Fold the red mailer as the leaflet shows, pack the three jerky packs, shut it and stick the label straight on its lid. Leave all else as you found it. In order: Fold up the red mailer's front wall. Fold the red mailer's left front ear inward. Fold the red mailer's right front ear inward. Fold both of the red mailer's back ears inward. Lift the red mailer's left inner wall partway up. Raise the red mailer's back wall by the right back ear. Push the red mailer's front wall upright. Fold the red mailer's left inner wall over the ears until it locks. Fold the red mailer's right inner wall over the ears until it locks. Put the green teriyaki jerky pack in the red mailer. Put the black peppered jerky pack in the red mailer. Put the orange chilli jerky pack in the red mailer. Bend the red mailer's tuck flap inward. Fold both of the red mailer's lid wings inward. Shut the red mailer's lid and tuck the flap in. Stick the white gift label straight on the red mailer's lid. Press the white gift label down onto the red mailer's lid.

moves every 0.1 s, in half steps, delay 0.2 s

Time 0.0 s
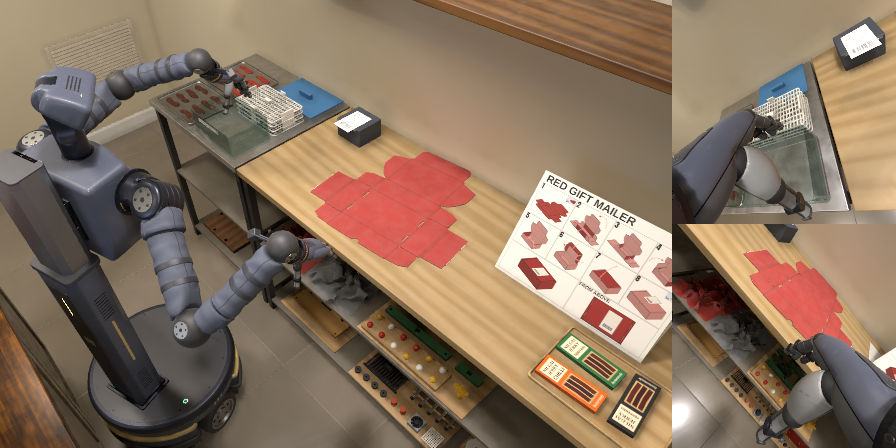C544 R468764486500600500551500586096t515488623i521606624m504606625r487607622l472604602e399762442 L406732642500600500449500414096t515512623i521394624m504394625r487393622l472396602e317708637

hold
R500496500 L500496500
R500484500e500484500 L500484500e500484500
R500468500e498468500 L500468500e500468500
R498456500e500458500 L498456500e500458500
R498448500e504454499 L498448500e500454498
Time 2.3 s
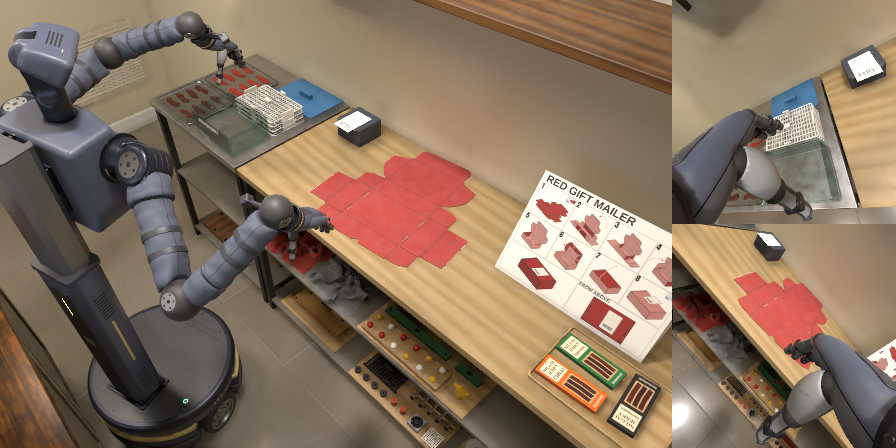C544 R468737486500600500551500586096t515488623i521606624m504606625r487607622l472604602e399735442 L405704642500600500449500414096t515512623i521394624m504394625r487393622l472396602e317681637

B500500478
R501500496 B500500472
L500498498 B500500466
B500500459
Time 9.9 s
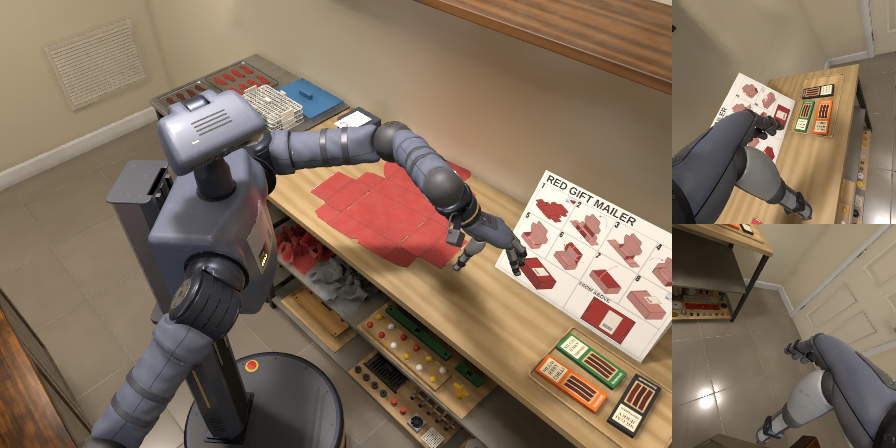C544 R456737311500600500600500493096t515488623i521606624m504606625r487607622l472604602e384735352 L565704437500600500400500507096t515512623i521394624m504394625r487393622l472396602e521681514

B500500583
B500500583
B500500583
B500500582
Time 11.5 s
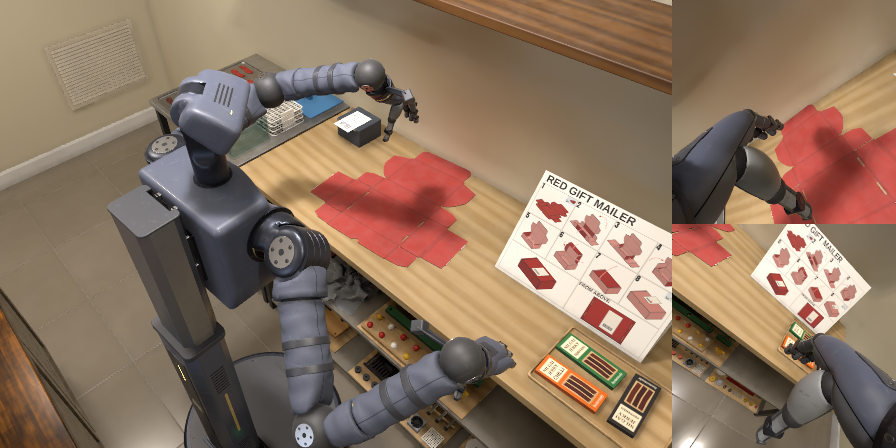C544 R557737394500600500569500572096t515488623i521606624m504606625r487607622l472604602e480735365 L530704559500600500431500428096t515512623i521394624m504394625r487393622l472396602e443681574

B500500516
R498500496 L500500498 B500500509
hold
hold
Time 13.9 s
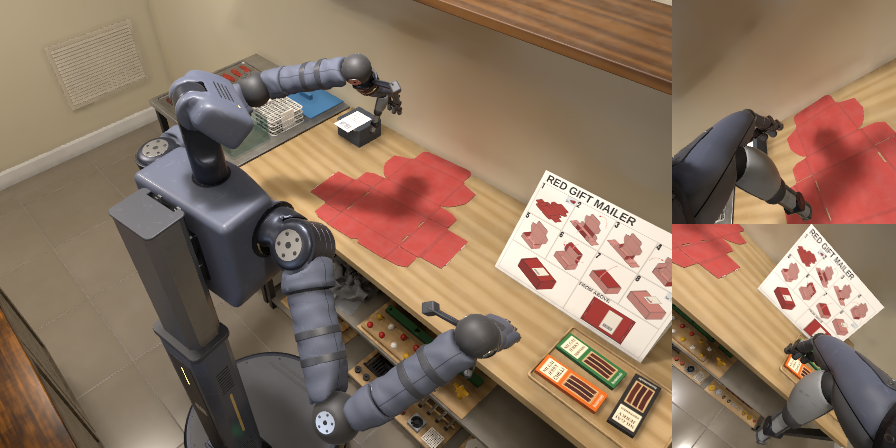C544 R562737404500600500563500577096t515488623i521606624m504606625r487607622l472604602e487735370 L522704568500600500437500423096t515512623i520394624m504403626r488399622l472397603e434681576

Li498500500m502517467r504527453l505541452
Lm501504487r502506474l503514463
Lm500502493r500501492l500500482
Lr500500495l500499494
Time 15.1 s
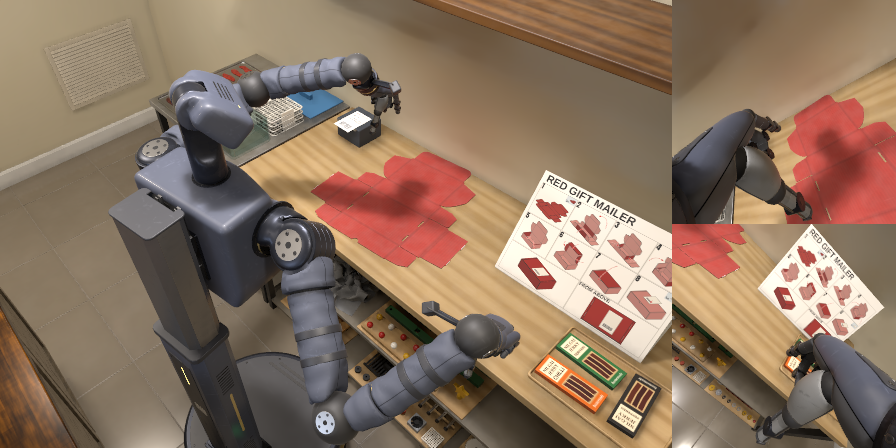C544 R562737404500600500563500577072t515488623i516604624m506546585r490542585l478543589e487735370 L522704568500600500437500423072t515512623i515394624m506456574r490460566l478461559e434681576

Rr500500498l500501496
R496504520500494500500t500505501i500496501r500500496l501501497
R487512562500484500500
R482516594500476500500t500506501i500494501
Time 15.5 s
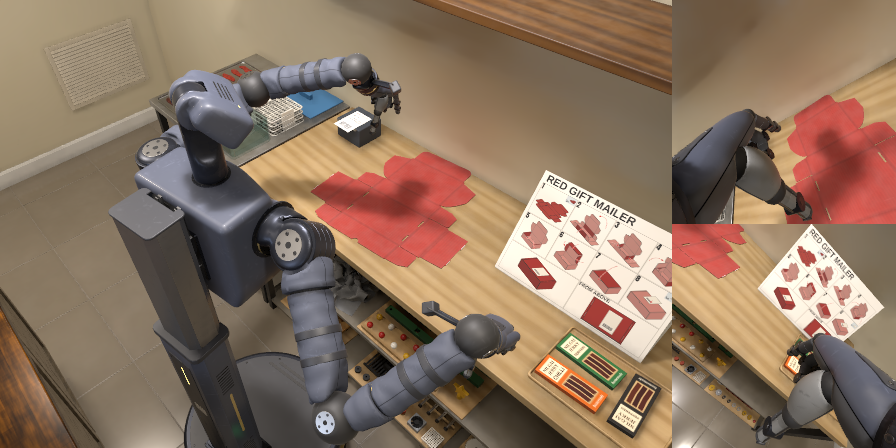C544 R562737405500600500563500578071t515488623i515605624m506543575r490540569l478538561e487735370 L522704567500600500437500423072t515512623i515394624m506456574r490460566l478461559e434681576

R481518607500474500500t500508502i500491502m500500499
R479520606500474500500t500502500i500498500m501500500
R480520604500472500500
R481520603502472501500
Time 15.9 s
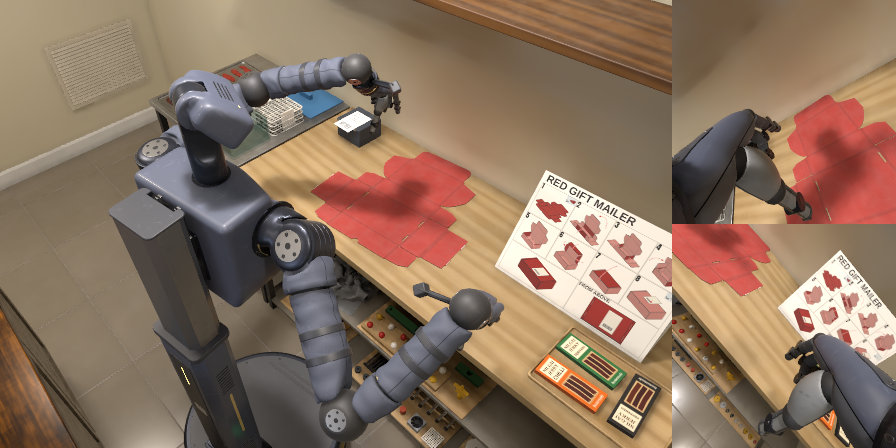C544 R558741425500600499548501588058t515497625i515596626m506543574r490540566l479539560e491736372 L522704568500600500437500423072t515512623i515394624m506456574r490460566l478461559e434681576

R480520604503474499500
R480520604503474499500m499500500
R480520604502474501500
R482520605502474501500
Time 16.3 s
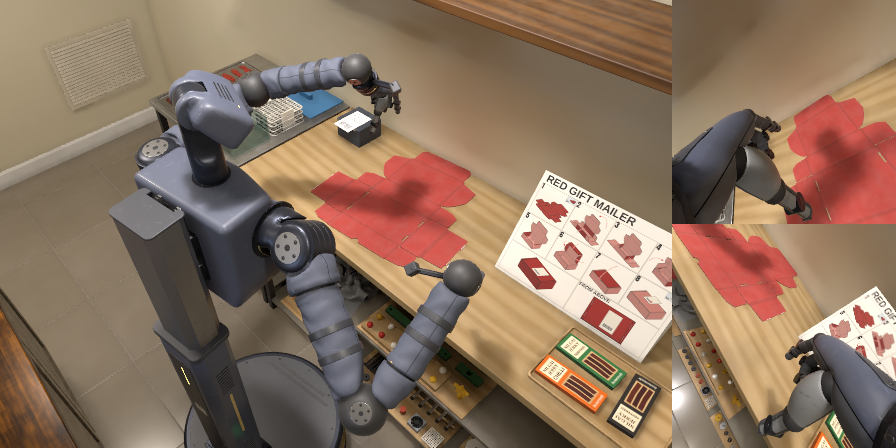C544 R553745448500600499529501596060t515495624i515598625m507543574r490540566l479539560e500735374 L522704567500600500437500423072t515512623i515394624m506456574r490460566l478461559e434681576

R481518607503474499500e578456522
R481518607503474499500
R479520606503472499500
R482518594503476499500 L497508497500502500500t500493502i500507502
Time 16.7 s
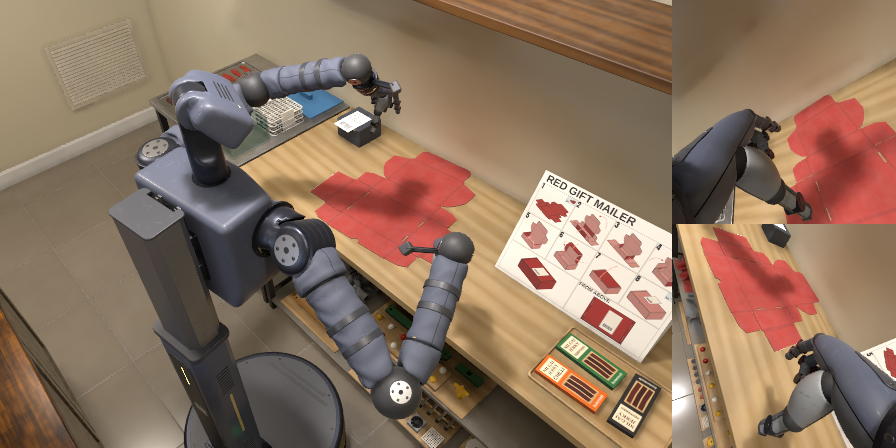C544 R549750471500600499509501600060t515495624i515598625m506543574r490540566l479539560e515728379 L522704567500600500437500423072t515512623i515394624m506456574r490460566l478461559e434681576

R488514571502482501500 L489524489500506500500t500488502i500511502
R491510553502488501500e545462537 L485536485501510498500t500489501i500512501
R494508545503490499500e527512540 L481538483501510498500t500490499i500511495
R493508552503488499500e517560553 L482542481501510498500t500492494i500510490
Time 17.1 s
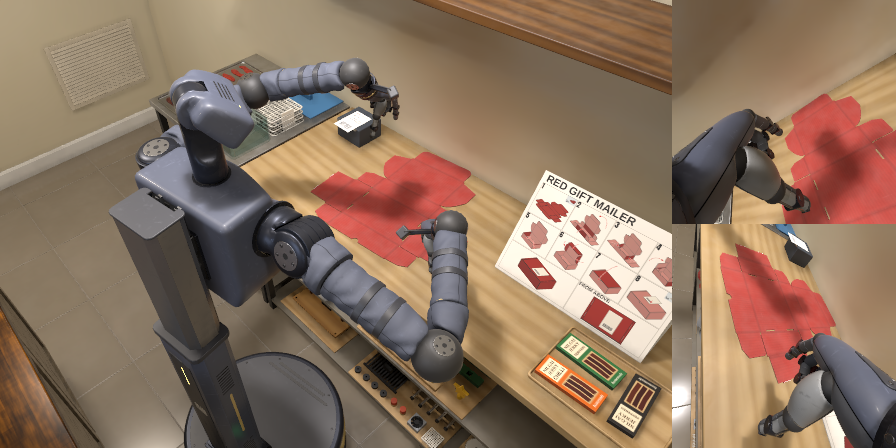C544 R545754489499600499493501600060t515495624i515598625m506543574r490540566l479539560e534711387 L521708566500600500434500425058t515503625i515404626m506456574r490460566l478461559e434683577

R489514571502482501500e514598586 L477560473501516498500t500490488i501512483
R483518597502476501500 L468580467501520498500t500489484i500506491
R480518609501474498500 L465588466502522496500t499495491i500503493
R478518608501474498500 L463588465502522496500t499498496i499499500
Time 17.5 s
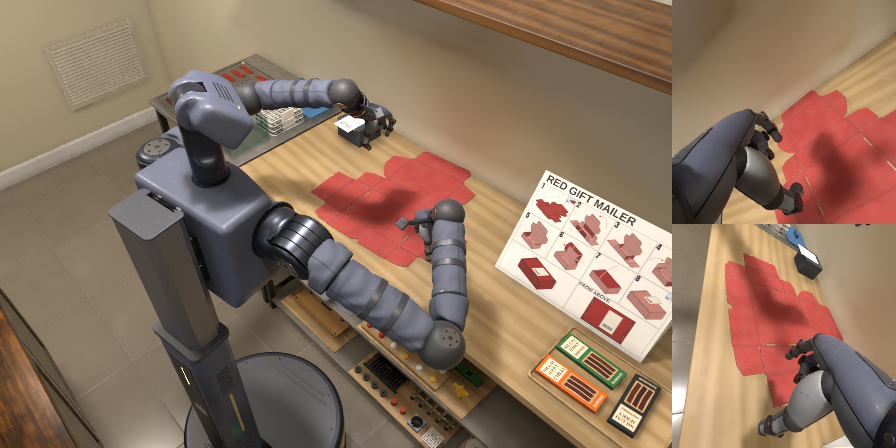C544 R543756503499600500481500598060t515495624i515598625m506543574r490540566l479539560e538723400 L516720560502600501427502432036t516490616i516421612m506456574r490460566l478461559e429690580

R478518604501472498500 L462588462502522496500t500494499i500506498m500500499r500500499l501500499e462550512
R479518602501472498500 L465588459502522496500t501498497i500501498m500501500r500499500l501500500e460546512
R481520603502474501500 L467588460502524496500t501494500i501507498m500500499r500500499l500500499
R481520603502476501500 L466588462502524496500t501501498i500498499m500500501r500500501l500500501
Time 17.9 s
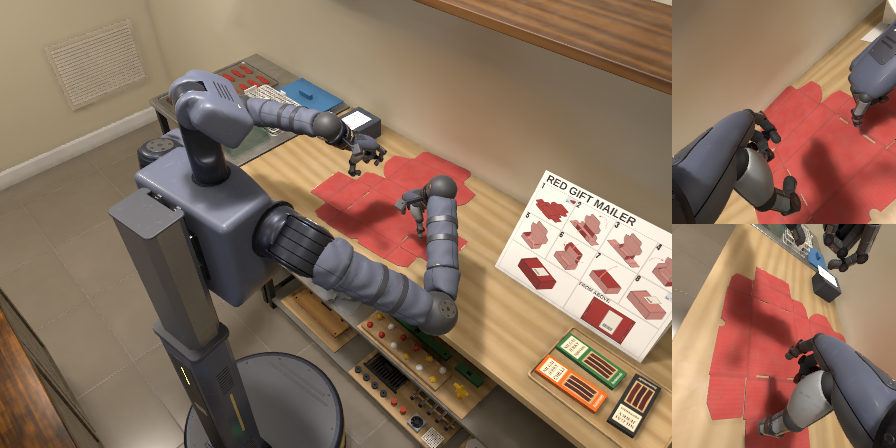C544 R538761527500600499460501592060t515495624i515598625m506543574r490540566l479539560e541736428 L509739553505600503416506445028t515483609i516424609m506456574r490460566l479461559e420703584

R481520603501474498500 L464588463501522498500
R479520602501474498500 L466588462503522499500
R479524602503474499500 L472590464502520496500e473546493
R477534595502476501500 L481592468502516496500e476546490
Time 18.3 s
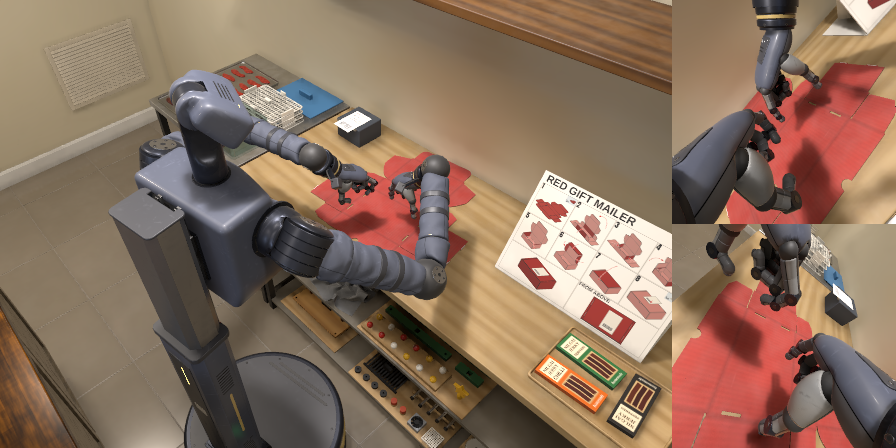C544 R534765550500600499443501582060t515495624i515598625m506543574r490540566l479539560e539738454 L501759544508600503408508461028t516483607i516423607m506457575r490460566l479461560e412714585

R475560570500484500500 L496596474501510498500e491550481
R474578541 L508592482e502550475
R486556518 L507556488
R497520503 L504518495
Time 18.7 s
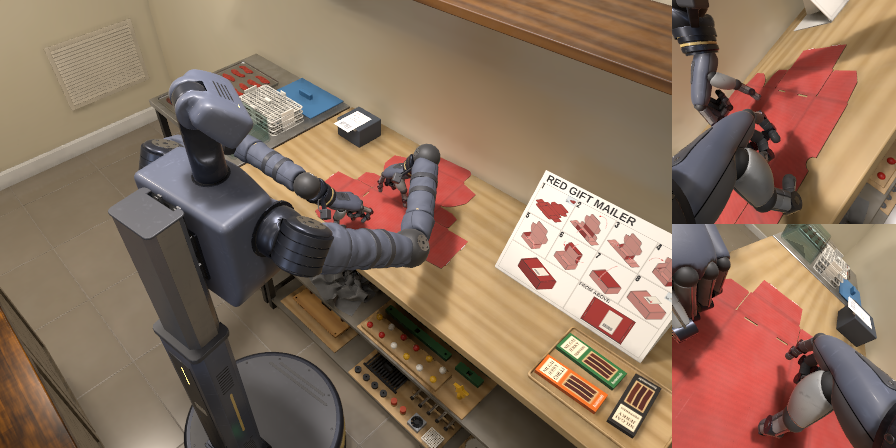C544 R528776568500600499431501572060t515495624i515598625m506543574r490540566l479539560e531735476 L498780538510599503405510471029t516483607i516422607m506457575r490460567l479461560e408725582

L500500500
hold
hold
hold
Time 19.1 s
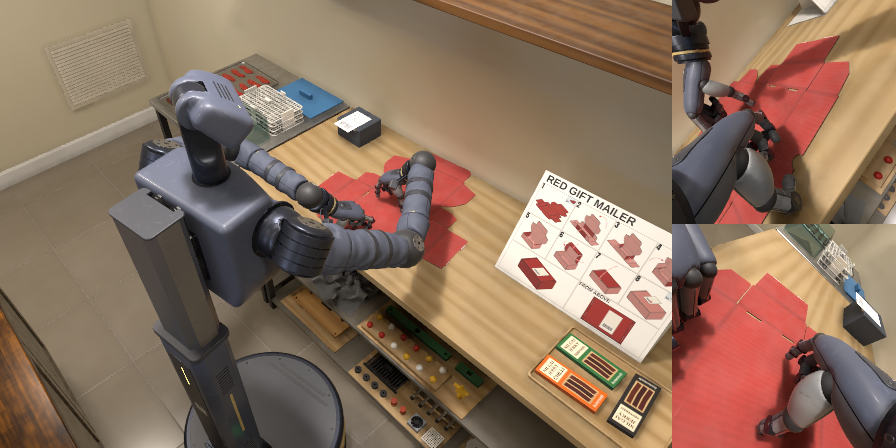C544 R527781569500600499431500573060t515495624i515598625m506543574r490540566l479539560e529737478 L499784537510599503405510471029t516483607i516422607m506457575r490460567l479461560e408729580

hold
L502498501
hold
hold
hold
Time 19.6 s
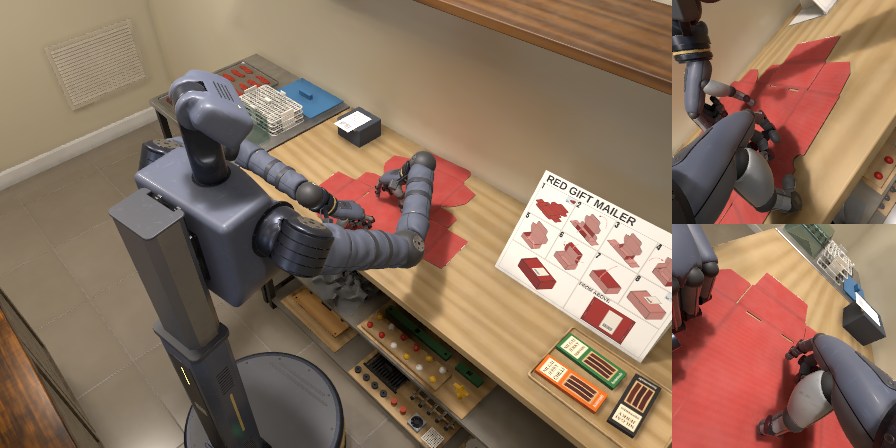C544 R527781569500600500431500573060t515495624i515598625m506543574r490540566l479539560e529737477 L499784537510599503405510471029t516483607i516422607m506457575r490460567l479461560e408729580

R497512501 L496500500
R495522502 L494502500
R497524501
R500518500
hold
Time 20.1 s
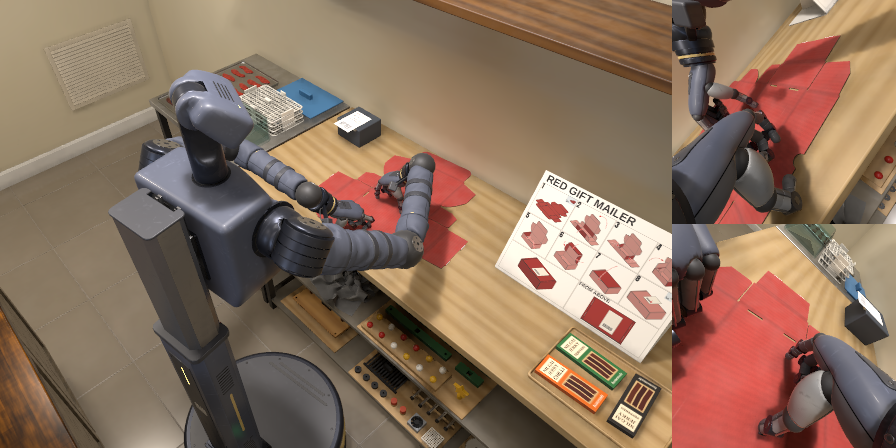C544 R527783569500600500431500573060t515495624i515598625m506543574r490540566l479539560e528738478 L499784537510599503405511471029t516483607i516422607m506457575r490460567l479461560e408729580

Ri499500500
hold
hold
R501520498 L503506503
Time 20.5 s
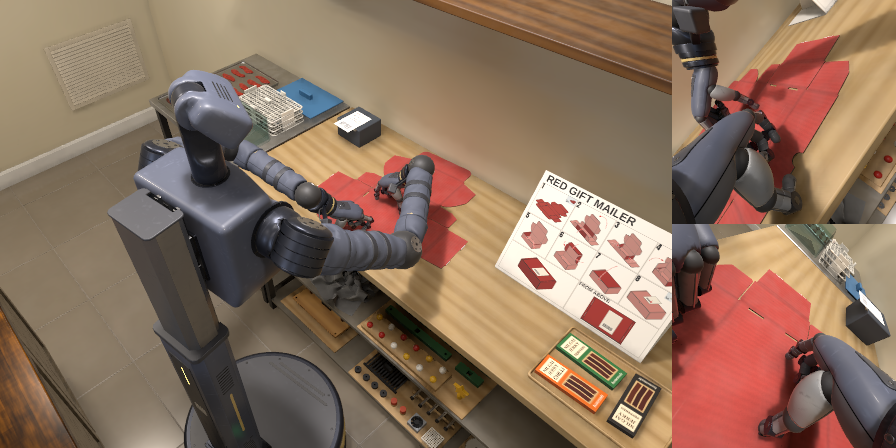C544 R526784569500600500431500573061t515495624i515598625m506543574r490540566l479539560e528738478 L499784537510599503405511471029t516483607i516422607m506457575r490460567l479461560e408729580

R502524501t500501501 L503514503
R503526499 L505516504499500502500
R503526499 L506516507498500504500
R503526499498500499500i499502500 L504512506
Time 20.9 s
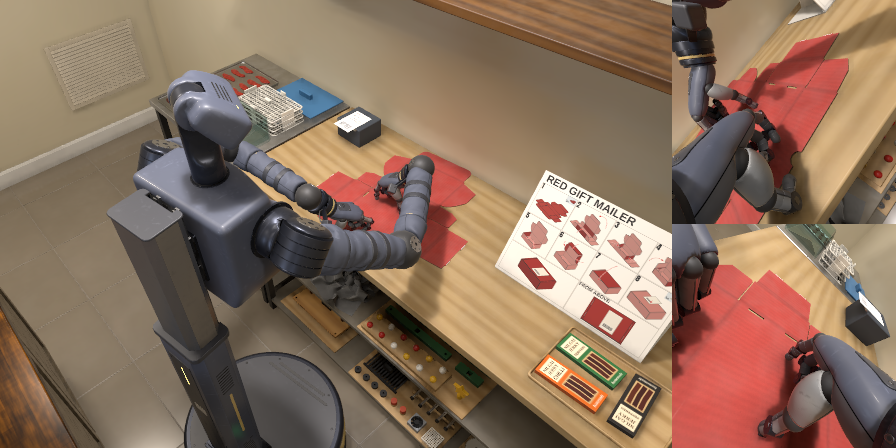C544 R526784569500600501431499573061t515494624i515597625m506543574r490540566l479539560e527738478 L499786537510599503405510471029t516483607i516422607m506457575r490460567l479461560e408730579

Rt499503500 L504510506
R502526496t499503500 L507506509
R500526496t499502500i499500500 L512502514
R498526495t500508502i500493501m500500499r500500499l500500499 L515500515
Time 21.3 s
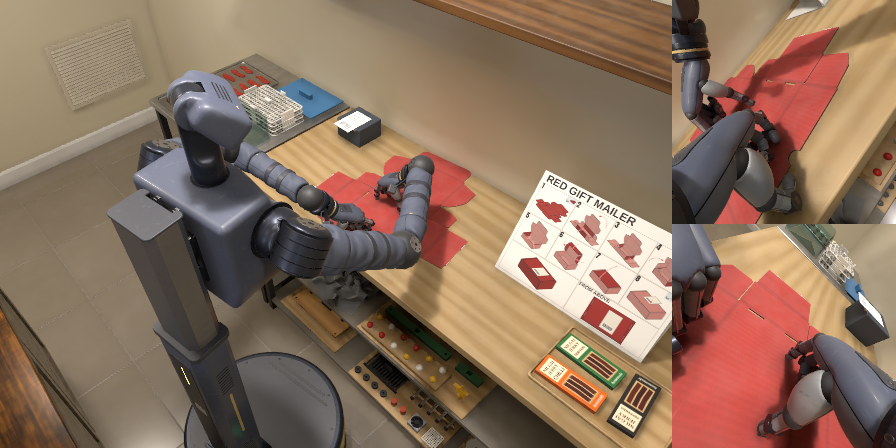C544 R526784569500600501431499572061t515494624i515597626m506543574r490540566l479539560e527738478 L499788538509600503405509470029t516483607i516422607m506457575r490460567l479461560e408730579

R496526494t501513502i501488501m501500497r500500497l500500497 L513502514
R497526492t501512502i501490501 Lt499500500
R499526491t502513502i502489502m500500497r500500497l501501497 L507502509
R499526493t503510502i503492502m500500497r500500497 L508500508t497498499
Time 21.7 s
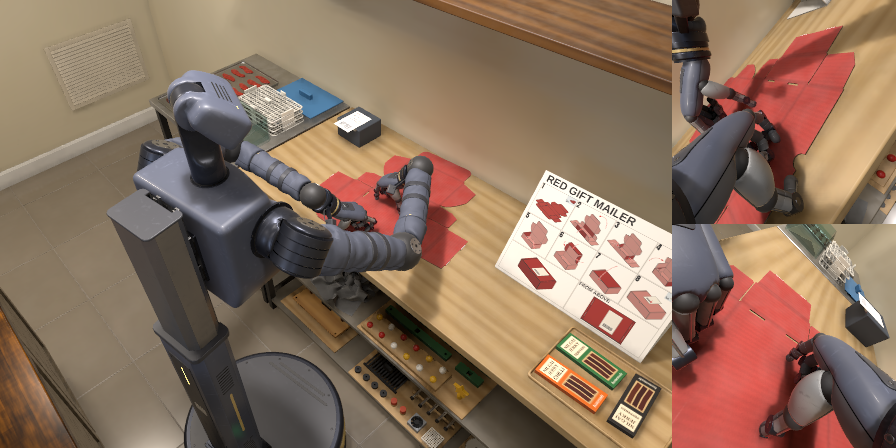C544 R526784569500600502431499573060t513494624i513596625m506543572r490540564l479539557e527739477 L501788540508600502405509471031t518485607i516422607m506457575r490460567l479461560e409730579

Rt503507501i503495501m500500497r500500497l501501498 L506498507
Rm500500497r500500497l500500498 L506496507t497497499
Rt503509502i502493502m500500497l500500498 L505494509t497496498
Rt503508502i502495502m500500497r500501498l500501498 L507490509
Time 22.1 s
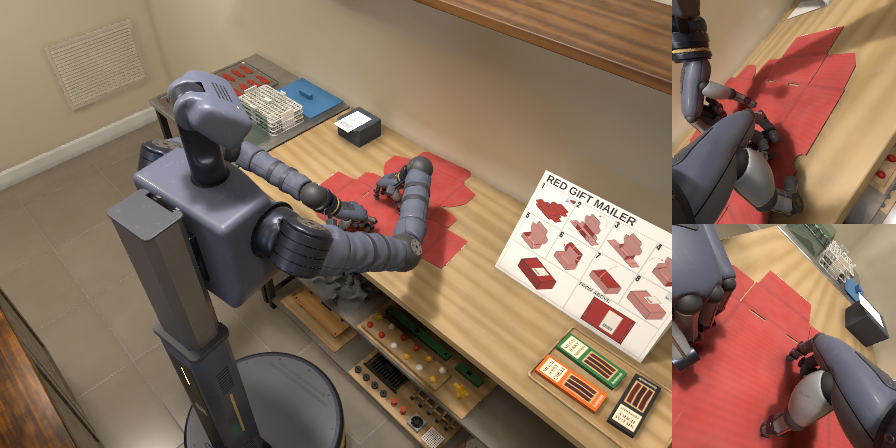C544 R526784569501600502431499573060t512494624i513596625m506543569r490540561l479540555e528739477 L501788539508600502405509471031t517486608i516422607m506457575r490460567l479461560e409730579

Rt503506501i502496501m500501498l500501499 L507488509
Rt503508501i502494501m500501500r500502500 L509486510t496496497
Rt503514502i503488502l500500501 L509484510t496495497e505482509
Rt503516502i503486502m500500499r500501499l500500499 L510482513
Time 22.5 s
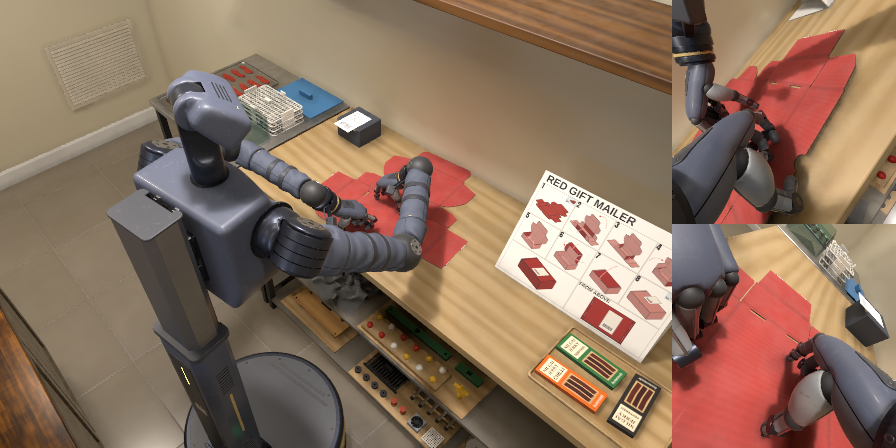C544 R526784569501600502431499573060t512495624i512596626m506544565r490541559l479541553e528739477 L501786540508600502405509470031t517485608i516422607m506457575r490460567l479461560e409729579

Rt504513502i503490502m500500498r499501498 L512480514t496495497
Rt504510502i503492501l500501498 L515478517
Rt504508502i503494501r500501498 L513482516t498498498
Rt503507501i502495501r500501499 L511482511t502503501
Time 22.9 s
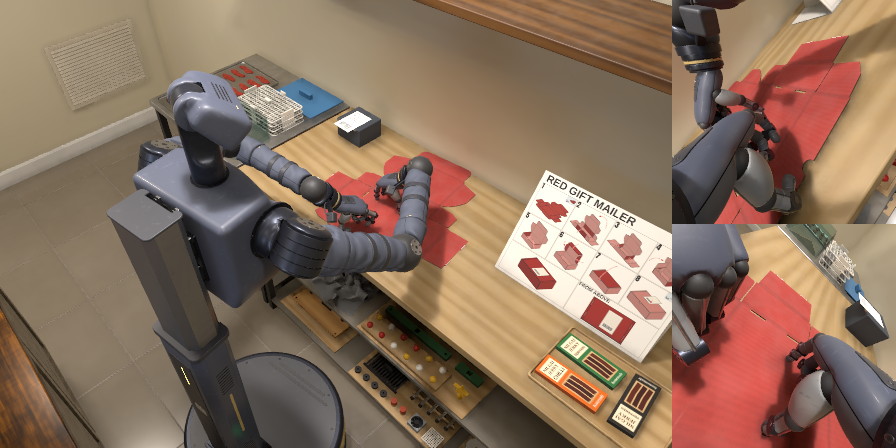C544 R526784569501600502431499573059t512496624i513595626m506544564r490542557l478541552e528739477 L502781541509600503405510470027t514481606i516422607m506457575r490460567l479461560e410726581

Rt503505501i502497501m500500501r500500501l501499501 L508482508
Rt503504501i502498501m500500502r500499502l501499502 L490498487
R499526493t503503501i502499501m500500503r500499503l501499503 L471518470
Rt503502501i502500500m500499504r500499503l500499503 L476540475
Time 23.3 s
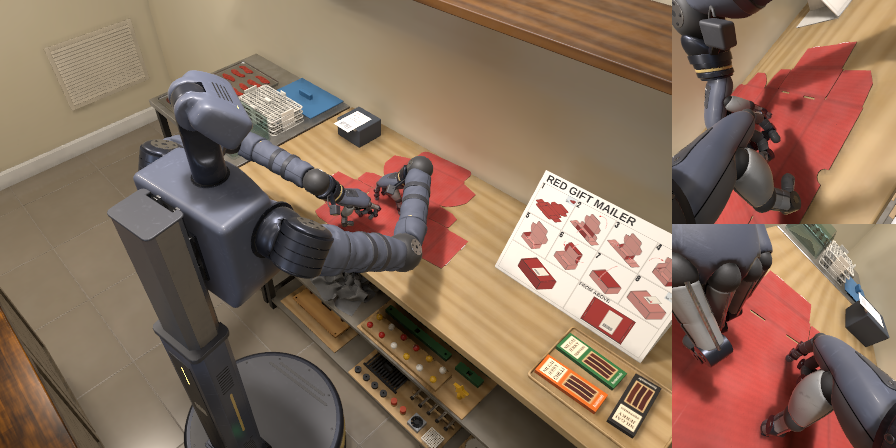C544 R526784569501600502431499573059t512496624i513595626m506544564r490543557l479541552e528739477 L504778542509600503405509470028t515483606i516422607m506457575r490460567l479461560e411724582

Rt503505501i502497500 L492552492e496524490
Rt503509501i502492501m500500501r499500500 L509540510
Rt503510502i502491502m500500497r500501498l500501498 L521520522
Rt503508501i502494501r500501497 L516508518
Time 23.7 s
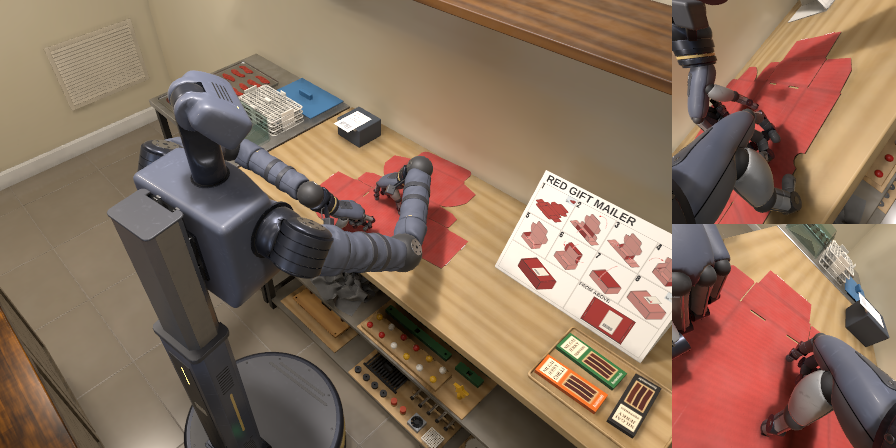C544 R526784569501600501431499573058t512496624i513596625m506543569r490541561l478540555e528739477 L500786538508600503405509470028t516483607i516422607m506457575r490460567l479461560e409729580

Rt503505501i502496501m500501497
Rt503506501m500501499 Lt500501500
Rt503505501i502497501m500500501r500500501
Rt503503501i502498501l501499501
Rt503502501i502499501m500500503r500499502l501499502
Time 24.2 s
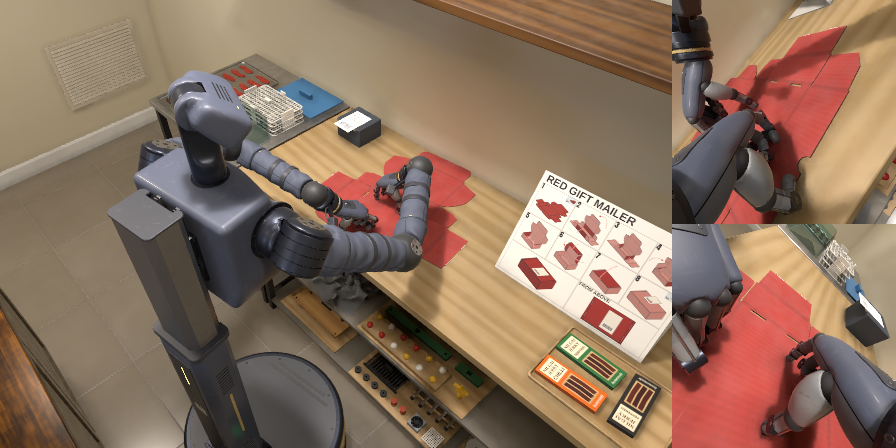C544 R526784569501600501431500573059t512496624i513596626m506544566r490542558l478541553e528739477 L502787541509600503405509470029t516483607i516422607m506457575r490460567l479461560e409729579

Rm500500503r500499502l501499503 L501504503
Rt503504501i502497501r500499502 L503506503
Rt503509501i502492501l500501500
Rt504516501i503486501m500500498r500501498l500501498
Rt504519502i503483502m500500497
Rt504516502i503486502m500500497r500501497l500501498 Lt500501500
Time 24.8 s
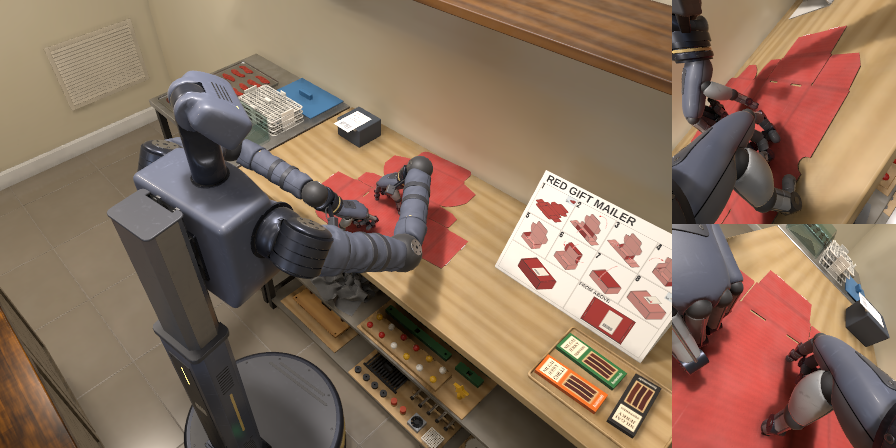C544 R526784569501600501431500573058t512496625i513596626m506544569r490541561l479540555e528739477 L502787541508600503405509470029t516483607i516422607m506457575r490460567l479461560e409729579

Rt503508501i502493501m500500497r500501497l500501498 L495502496
Rt503504501i502497501 L484496482501500498500
Rt503502500i502499500 L483496480
Rt503501500i502501500m500500501r500499501l501499501 L493506491498500504500
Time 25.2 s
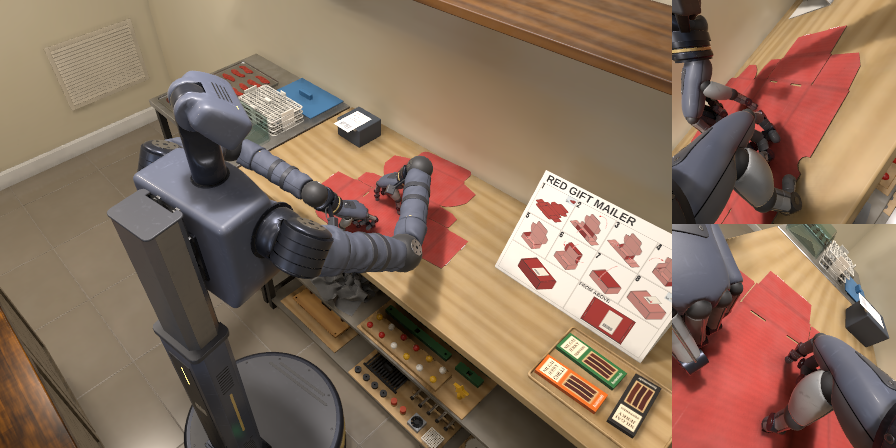C544 R525784569501600501431499573054t512499625i513593626m506544565r490542558l478541553e528739477 L502787540508600503405509470029t516484607i516422607m506457575r490460567l479461560e409729579

Rt503500500m500500503r500499503l501499502 L501512503498500506500t500499500
Rt503499500i502502500m500500504r500499504l501499503 L505510504
Ri501503500m500500504r500499503l500499503 L508508508
R497528492m500500503r500499503l500499503 L511504511
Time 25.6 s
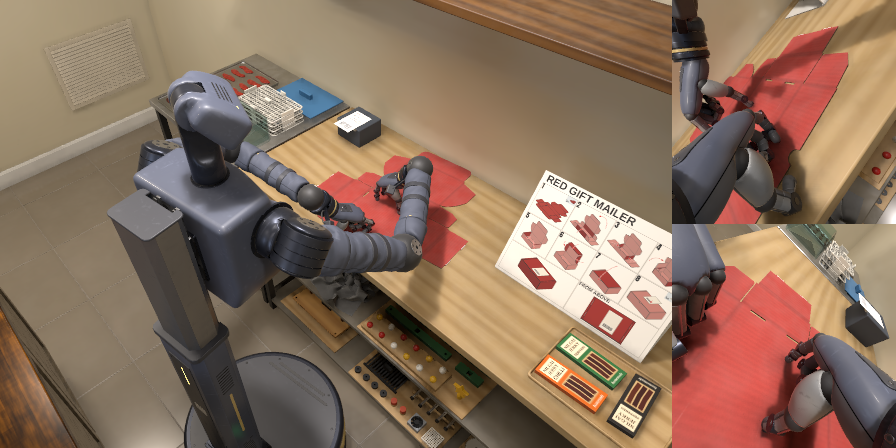C544 R526784569501600501431499573055t513499624i514593626m506544565r490542558l479541553e528739477 L499788538507600502405508470029t516484607i516422607m506457575r490460567l479461560e409730579

R496528490t502498500m500500503 L513504516
R496528490r500500502 L516504518t500501500e507490503
R496526490m500500502l500500501 L513504514
R496526490i502502500r500500501
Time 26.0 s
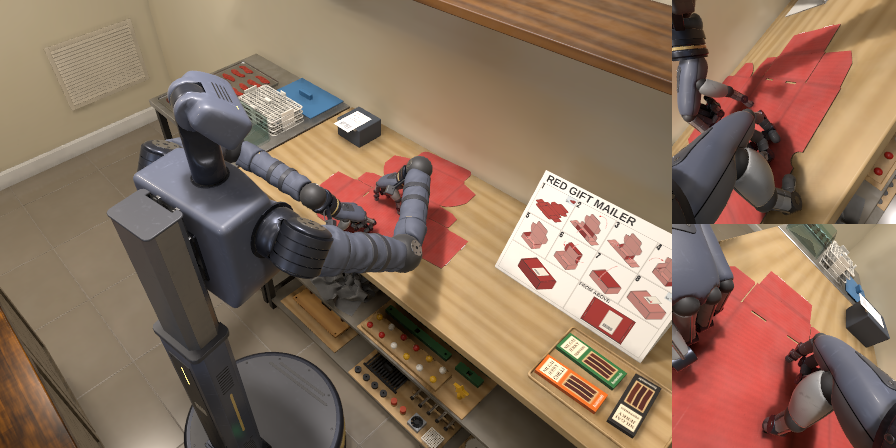C544 R525784568501600501431500573056t511498624i513595626m506544570r490540562l479539557e528740476 L500788539507600502405507470029t516483607i516422607m506457575r490460567l479461560e409730579

Rr500500501 Lt498497499
Rl501500501 L507504509t497496499
Ri502499500 L507500509
Rt507501501i502498500 L509498510t496495498
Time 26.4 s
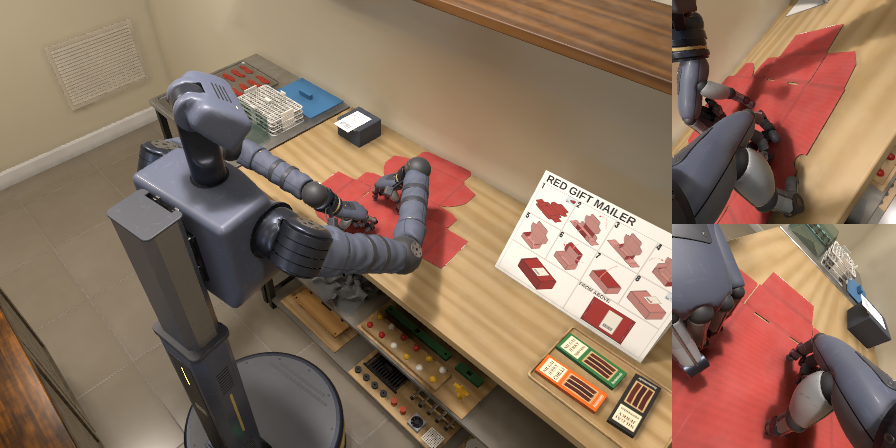C544 R524784568501600501431500572057t507498624i512597626m506544572r490541564l478539558e528740475 L501788540507600502405507470032t518486608i516422607m506457575r490460567l479461560e410728579

Rm500500499r500500499l500500499 L509496510
Rt507500501 L509492510
L511486511t495494497
Rt507499501i502499501 L511484511
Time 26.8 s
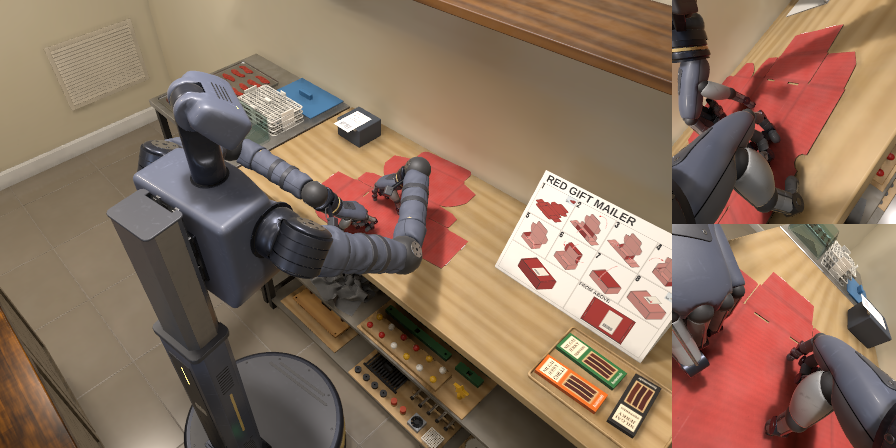C544 R524784568501600501431500572058t508498624i513598625m506544571r490541564l479539558e528740475 L501787540507600502405507470031t518486608i516422607m506457575r490460567l479461560e410728579

R501526492 L512482514t495494496
Rm500500501 L513482516t495494496
Rt507502501i502496501 L515480517
Rt507506501i502492501m500500499r500500499l500500499 L516480520t495493495
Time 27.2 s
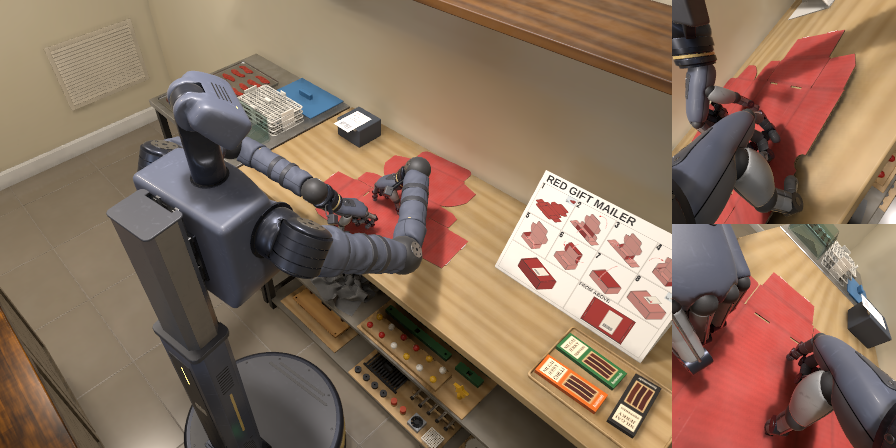C544 R524784567501600501431500572058t508498624i513598625m506544571r490541563l479539557e528740475 L501784540507600502405507470031t517485608i516422607m506457575r490460567l479461560e410727580

Rt507510502i502487502m500500497r500500497l500500498 L519478521t494493495
Ri502488502m500500497l501501498 L522478525
Rt508506502i503492502m500500497r500500497l501501498 L512486514
Rt507504501i502495501m500500497r500500497l500501498 L489506491t494493494e496502500
